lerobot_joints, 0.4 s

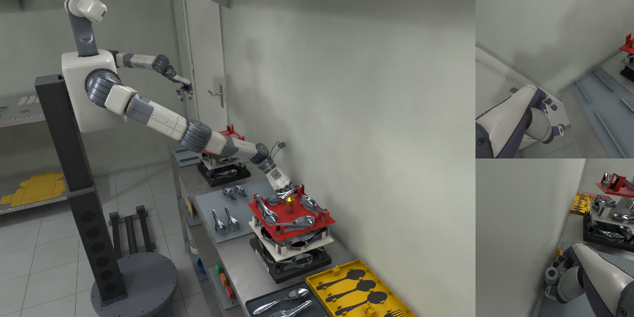R joints 55 28 -83 39 23 -59 147, 698 -439 33, 50 -4 -87, -9 -100 0, 24, tips 15 19 124, 15 74 125, 6 43 74, -10 40 66, -22 39 60. L joints 71 76 -78 126 52 -65 57, 491 303 291, 0 1 -100, -100 0 0, 19, tips 15 -23 124, 15 -70 126, 6 -43 73, -10 -40 66, -21 -39 59. Torso joints 852. Base. Camera 8 -1467 847, 35 81 -46, 90 -42 -5
{"right_j1.pos": 55.0, "right_j2.pos": 28.0, "right_j3.pos": -82.6, "right_j4.pos": 39.4, "right_j5.pos": 23.2, "right_j6.pos": -59.4, "right_j7.pos": 146.9, "right_grip.pos": 25, "right_thumb_x.pos": 15.1, "right_thumb_y.pos": 19.2, "right_thumb_z.pos": 124.5, "right_index_x.pos": 15.0, "right_index_y.pos": 73.8, "right_index_z.pos": 125.1, "right_middle_x.pos": 6.1, "right_middle_y.pos": 43.4, "right_middle_z.pos": 74.4, "right_ring_x.pos": -9.6, "right_ring_y.pos": 40.1, "right_ring_z.pos": 65.8, "right_little_x.pos": -21.5, "right_little_y.pos": 39.0, "right_little_z.pos": 59.8, "left_j1.pos": 71.2, "left_j2.pos": 76.0, "left_j3.pos": -78.3, "left_j4.pos": 126.5, "left_j5.pos": 51.9, "left_j6.pos": -65.3, "left_j7.pos": 57.4, "left_grip.pos": 20, "left_thumb_x.pos": 14.9, "left_thumb_y.pos": -22.9, "left_thumb_z.pos": 124.5, "left_index_x.pos": 15.0, "left_index_y.pos": -70.3, "left_index_z.pos": 125.9, "left_middle_x.pos": 6.3, "left_middle_y.pos": -43.1, "left_middle_z.pos": 73.5, "left_ring_x.pos": -10.0, "left_ring_y.pos": -40.3, "left_ring_z.pos": 65.9, "left_little_x.pos": -21.3, "left_little_y.pos": -38.8, "left_little_z.pos": 59.1, "t1.pos": 851.6, "forward.pos": 0.0, "left.pos": 0.0, "turn_left.pos": 0.0}

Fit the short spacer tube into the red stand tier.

{"right_j1.pos": 54.9, "right_j2.pos": 27.8, "right_j3.pos": -82.6, "right_j4.pos": 39.1, "right_j5.pos": 23.1, "right_j6.pos": -59.3, "right_j7.pos": 147.0, "right_grip.pos": 21, "right_thumb_x.pos": 15.1, "right_thumb_y.pos": 25.2, "right_thumb_z.pos": 124.5, "right_index_x.pos": 15.0, "right_index_y.pos": 69.8, "right_index_z.pos": 125.1, "right_middle_x.pos": 6.5, "right_middle_y.pos": 43.9, "right_middle_z.pos": 74.6, "right_ring_x.pos": -9.6, "right_ring_y.pos": 40.1, "right_ring_z.pos": 65.8, "right_little_x.pos": -21.3, "right_little_y.pos": 39.2, "right_little_z.pos": 59.5, "left_j1.pos": 71.2, "left_j2.pos": 76.0, "left_j3.pos": -78.3, "left_j4.pos": 126.5, "left_j5.pos": 51.9, "left_j6.pos": -65.2, "left_j7.pos": 57.4, "left_grip.pos": 19, "left_thumb_x.pos": 15.0, "left_thumb_y.pos": -22.5, "left_thumb_z.pos": 124.5, "left_index_x.pos": 14.9, "left_index_y.pos": -69.8, "left_index_z.pos": 125.9, "left_middle_x.pos": 5.9, "left_middle_y.pos": -43.6, "left_middle_z.pos": 72.9, "left_ring_x.pos": -10.0, "left_ring_y.pos": -40.4, "left_ring_z.pos": 65.7, "left_little_x.pos": -20.9, "left_little_y.pos": -38.8, "left_little_z.pos": 59.2, "t1.pos": 851.6, "forward.pos": 0.0, "left.pos": 0.0, "turn_left.pos": 0.0}
